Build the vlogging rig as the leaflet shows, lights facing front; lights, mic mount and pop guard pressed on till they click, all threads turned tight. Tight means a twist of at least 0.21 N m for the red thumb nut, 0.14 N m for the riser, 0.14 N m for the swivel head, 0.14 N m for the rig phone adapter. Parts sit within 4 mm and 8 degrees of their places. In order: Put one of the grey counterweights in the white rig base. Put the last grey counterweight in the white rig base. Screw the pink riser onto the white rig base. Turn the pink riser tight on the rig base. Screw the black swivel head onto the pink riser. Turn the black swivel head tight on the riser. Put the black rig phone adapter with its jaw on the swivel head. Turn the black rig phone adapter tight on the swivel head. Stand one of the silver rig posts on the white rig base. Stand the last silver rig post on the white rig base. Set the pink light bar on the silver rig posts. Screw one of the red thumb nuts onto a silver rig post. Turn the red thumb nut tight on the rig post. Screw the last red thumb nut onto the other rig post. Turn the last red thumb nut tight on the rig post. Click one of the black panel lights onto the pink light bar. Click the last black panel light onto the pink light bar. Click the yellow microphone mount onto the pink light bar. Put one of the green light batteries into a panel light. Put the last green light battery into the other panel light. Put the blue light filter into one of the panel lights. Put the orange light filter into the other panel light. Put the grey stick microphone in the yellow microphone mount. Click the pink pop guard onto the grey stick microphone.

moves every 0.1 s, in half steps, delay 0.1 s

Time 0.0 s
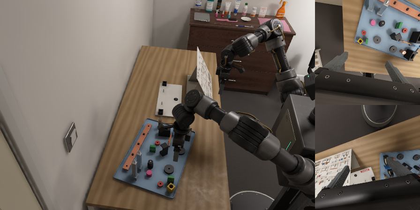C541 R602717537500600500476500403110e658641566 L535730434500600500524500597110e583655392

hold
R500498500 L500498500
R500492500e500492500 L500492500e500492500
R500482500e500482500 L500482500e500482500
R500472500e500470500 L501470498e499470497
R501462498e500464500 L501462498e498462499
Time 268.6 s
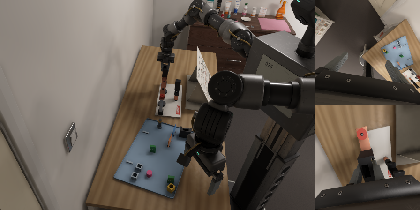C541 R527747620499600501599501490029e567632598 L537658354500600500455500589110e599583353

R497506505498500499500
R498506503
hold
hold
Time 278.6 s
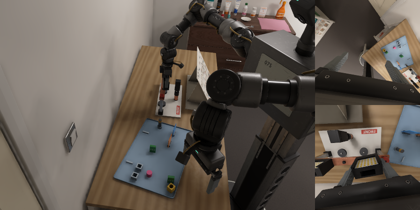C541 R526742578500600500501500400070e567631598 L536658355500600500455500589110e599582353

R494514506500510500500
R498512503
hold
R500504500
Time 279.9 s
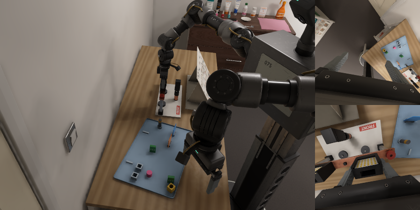C541 R523746580500600500490500401070e565634597 L536658355500600500455500589110e599582353

R500510500
R501512498
R501514498
R501518498
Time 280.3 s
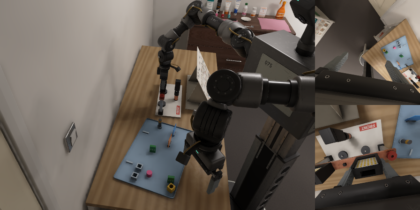C541 R524748580499600500490500401070e564634597 L536658354500600500455500589110e599582353

R500520500
R500522500
R500520500
R501524498
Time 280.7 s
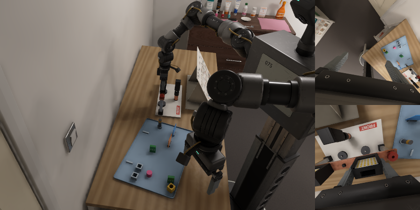C541 R523749580500600500490500401070e563635596 L536658354500600500455500589110e599582353

R501530498
R498534499
R496504502
R497504501
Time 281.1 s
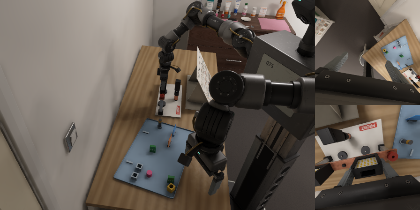C541 R524749580499600500490500401070e563636596 L537658354500600500455500589110e599582352

hold
hold
R502504501
hold
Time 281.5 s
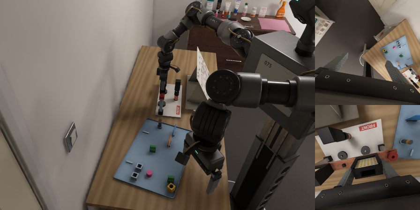C541 R523749580500600500490500401070e563635596 L536658354500600500455500589110e599582353

R500504500
R501500498
R501496498
hold
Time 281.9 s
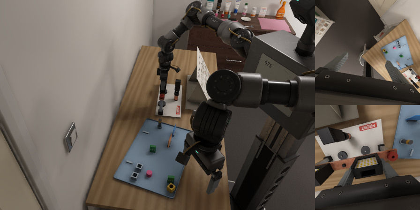C541 R523749580500600500490500401070e563635597 L536658355500600500455500589110e599582353

hold
hold
R501496498500500500512
hold
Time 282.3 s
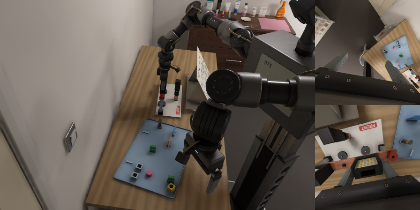C541 R523749580500600500490500401070e564635597 L536658355500600500455500589110e599582353

hold
hold
R502492501
R502472501
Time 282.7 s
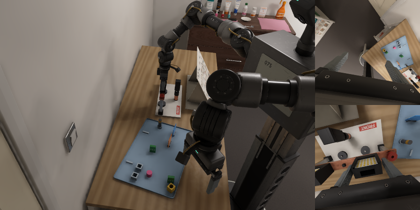C541 R524748580500600500490500401082e564635597 L536658354500600500455500589110e599582353

R500446500
R499422497
R502418487498496499500
R504444454498484499500
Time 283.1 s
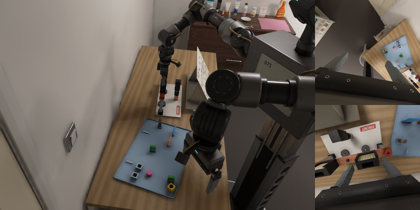C541 R523737580499600500490500401082e567630598 L536658355500600500455500589110e599582353

R505478420500474500500
R504504388500470500500
R504516371500472500493
R504524364500476500500
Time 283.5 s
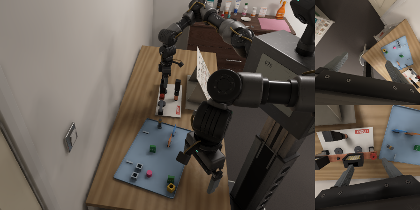C541 R524733563499600500506500400082e566631598 L536658355500600500455500589110e599582353

R506526360500480500486
R507528361500482500500
R508528364500482500493e417576426
R508532364501482498500e412572411
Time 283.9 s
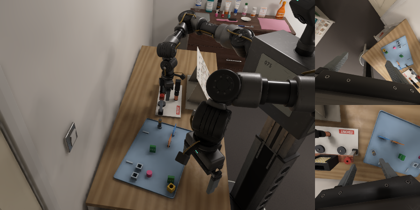C541 R526738536499600500520500402062e552645589 L536658355500600500455500589110e599582353

R506534363500482500494e409556397
R506534363498484499500e411540384
R506534363498484499494e410516374
R507534366500484500500e417508364
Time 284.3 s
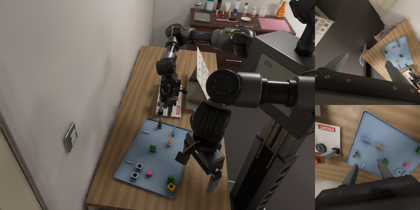C541 R527745510500600499531500405049e535656570 L536658355500600500455500589110e599582353

R506536367500484500500e427506356
R506536367500484500500e444516356
R506538367500484500500
R507540368500484500500
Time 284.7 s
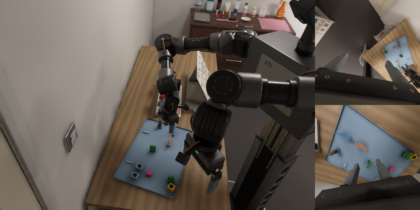C541 R528752484500600500541500409049e520658542 L536658354500600500455500589110e599582353

R507542368500484500500
R507542368499482502500
R507544368499482502500e509532367
R507546368499480502500e519530369
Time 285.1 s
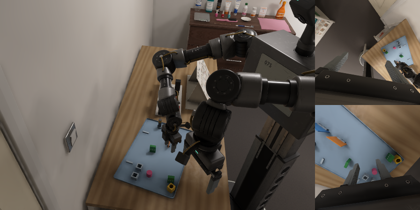C541 R529760458500600500552500414049e518666515 L536658355500600500455500589110e599582352

R506550370500480500500e529528368
R506554375500478500500e541530372
R505556386499476502500e547528380
R504556414499474502500
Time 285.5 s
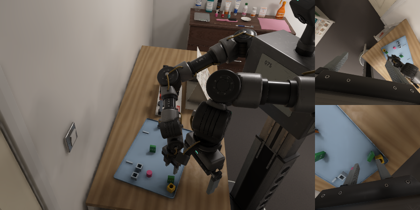C541 R531771433500600501563500422049e523672489 L536658354500600500455500589110e599582352

R502552442497476501500
R499544468499484502500
R499532483
R499522494
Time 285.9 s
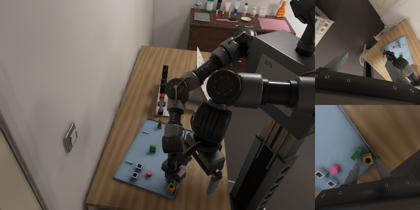C541 R531780422500600500573500432049e532677474 L536658354500600500455500589110e599582352

R499512497
hold
hold
hold
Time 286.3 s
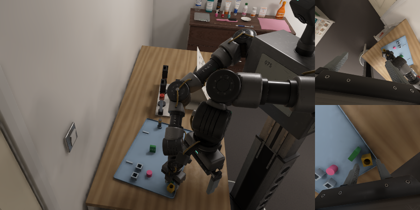C541 R531782421499600500573500432049e534679472 L536658354500600500455500589110e599582352

R501520503
R499540504499500497500
R502548504
R500534500
R503520499
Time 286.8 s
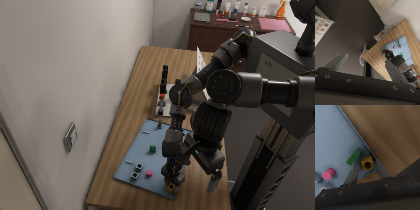C541 R531788422501600500573499432049e537682471 L536658355500600500455500589110e599582352

R500506500
hold
R500500500499500502469
R500500500
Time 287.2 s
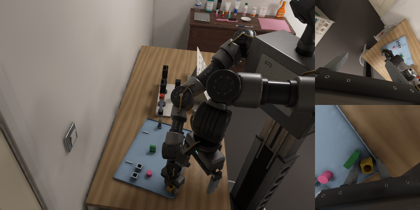C541 R531791422501600500573499432049e538684470 L536658354500600500455500589110e599582352

hold
hold
hold
hold
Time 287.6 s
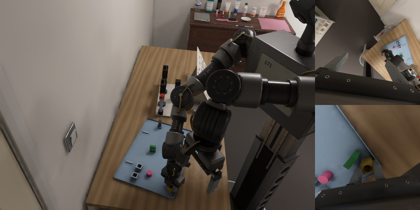C541 R531791422500600499573500432029e538684470 L536658354500600500455500589110e599582352

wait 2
R500472500
R501442503
R500406512501496498500e446442531
R499392531501492498500e438430548
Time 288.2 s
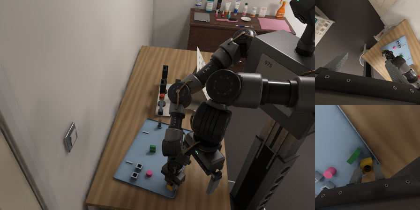C541 R531784422500600499573500432029e535681472 L536658354500600500455500589110e599582352

R498400568501486498500
R497422606501482498500
R496442629501482498500
R495448638501484498500e458456630
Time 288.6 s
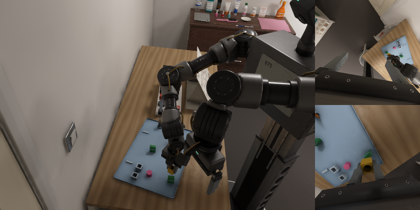C541 R531766436500600499579500439029e523670487 L536658354500600500455500589110e599582352

R497452639501486498500
R499454640501486498500
R498456638503488499500
R498458638503488499500
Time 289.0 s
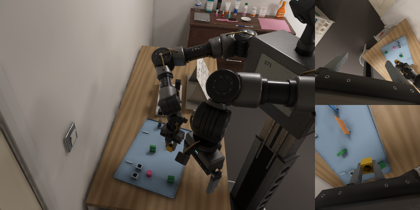C541 R530756463500600499585500447029e516662513 L536658354500600500455500589110e599582352

R497460639501490498500
R498462642501490498500e526456646
R497464639500490500500e539456641
R498464638500490500500e552454639
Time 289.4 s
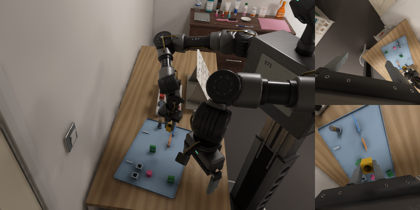C541 R529748490500600500589500454029e519654540 L536658355500600500455500589110e599582352

R498464638500490500500
R498466638501490498500
R498468638503490499500
R497470639502490501500
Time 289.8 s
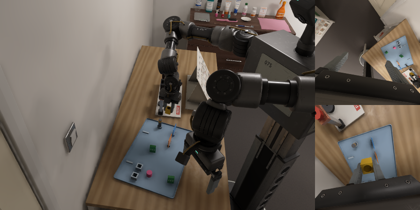C541 R529742517500600499592499460029e531646568 L536658354500600500455500589110e599582352

R496472641500490500500
R496474641500490500500
R496474641500490500500
R497478639502488501500
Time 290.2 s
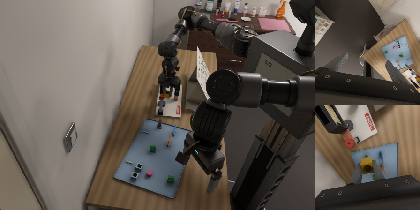C541 R528736544500600499594499466029e552639589 L536658355500600500455500589110e599582352

R498482642502488501500
R498486642502488501500e583488541
R498492642500486500500e571494530
R497500639500484500500e552498520 L500500500
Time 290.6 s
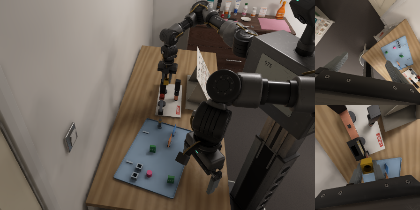C541 R527733572500600499597500474029e571635600 L536658354500600500455500589110e599583353

R496520636502482501500e531496511
R496540622502480501500e505502503
R498558583502482501500
R496564538
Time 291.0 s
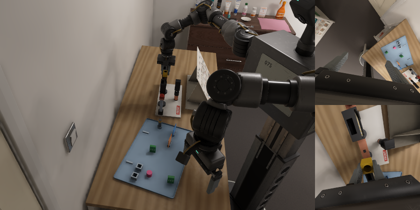C541 R527738597501600499599499486029e578635603 L536658355500600500455500589110e599583353

R499560509
R500546500502498501500
R500526500
R500512500
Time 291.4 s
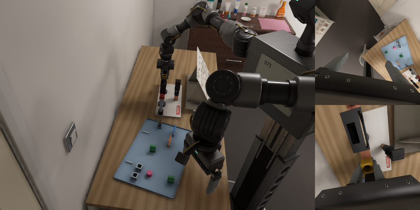C541 R526748600500600500599500489029e572637601 L536658354500600500455500589110e599582352

hold
R501502498
hold
hold
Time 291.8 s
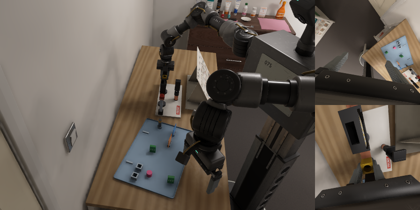C541 R526750600500600500599500489029e571637600 L536658355500600500455500589110e599582353

hold
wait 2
R499502502
R499506502
R499508502
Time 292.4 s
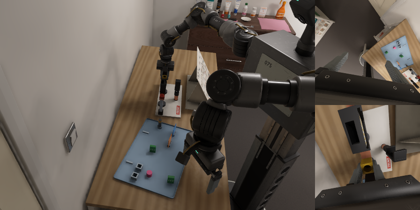C541 R526750600500600500599500489029e571637600 L536658355500600500455500589110e599582353

R500510500
R500510500
R503512499
R500514500
